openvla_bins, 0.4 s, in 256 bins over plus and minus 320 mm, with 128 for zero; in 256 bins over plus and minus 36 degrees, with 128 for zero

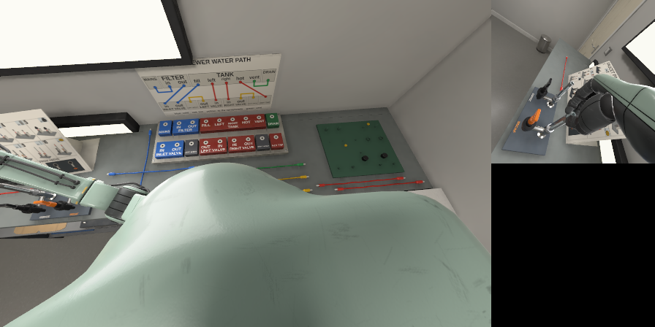R -738 55 550, -3 37 93, -99 -16 3, 1, tips 19 46 148, 30 66 149, 8 66 150, -14 52 67. Base. Camera 1641, 0 -41 -91

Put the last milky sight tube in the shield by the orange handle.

128 129 129 128 128 128 0 129 125 129 128 130 129 128 129 129 128 128 128 128 128 128
